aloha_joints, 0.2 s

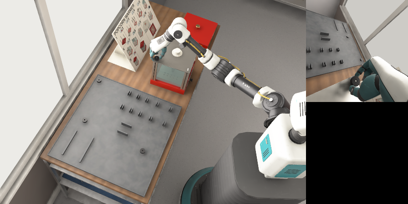R joints 51 51 66 61 -92 -36, 528 -568 237, 1 0 -100, 93 37 1, 14, tips 17 27 124, 15 67 125, 6 45 69, -10 41 62, -22 41 56. Torso joints 342. Base. Camera 641 518 1583, -6 -51 -86, -100 -1 8
[0.896, 0.894, 1.150, 1.068, -1.603, -0.634, 0.15, 0.017, 0.027, 0.124, 0.015, 0.067, 0.125, 0.006, 0.045, 0.069, -0.010, 0.041, 0.062, -0.022, 0.041, 0.056, 0.342, 0.000, 0.000, 0.000]

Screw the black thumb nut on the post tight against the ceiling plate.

[0.896, 0.894, 1.150, 1.066, -1.603, -0.634, 0.19, 0.012, 0.025, 0.124, 0.019, 0.070, 0.125, 0.006, 0.045, 0.068, -0.010, 0.041, 0.062, -0.021, 0.041, 0.056, 0.342, 0.000, 0.000, 0.000]
